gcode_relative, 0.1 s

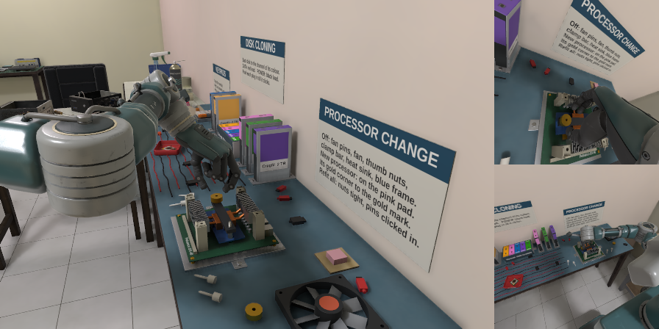R 561 -100 96, 0 0 -100, 86 -52 0, 35, tips 15 22 124, 24 72 125, 6 72 125, -10 40 66, -21 39 59. Base. Camera 371 -772 429, 34 86 -38, 93 -37 -1

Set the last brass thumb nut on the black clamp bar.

G91 G1 X-2.3 Y-18.1 Z2.5 A0.0 B0.1 C4.8 S35.5
